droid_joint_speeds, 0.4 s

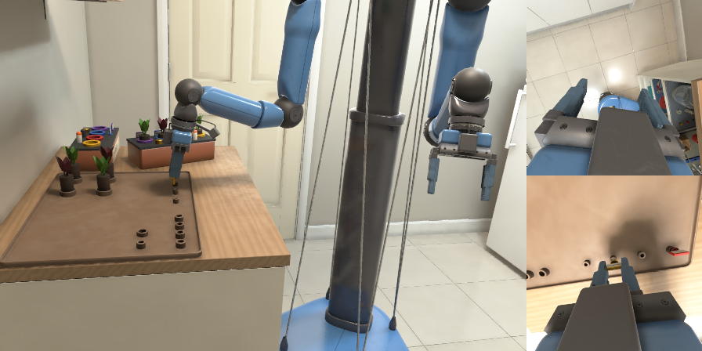R joints 37 -2 111 -3 -99 16, 371 -453 74, 10 -15 -98, -81 -59 0, 26. L joints 10 -10 136 0 -104 0, 410 273 177, 37 7 -93, 17 -99 -1, 94. Torso joints 787. Base. Camera 1378 248 495, -87 -37 -33, -41 91 5

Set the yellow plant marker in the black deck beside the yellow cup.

[0.49, 0.30, -0.12, 0.08, -0.16, -0.47, 0.76, 0.00, 0.00, 0.00, 0.00, 0.00, 0.00, 0.00, 0.000, 0.000, 0.000, 0.000]
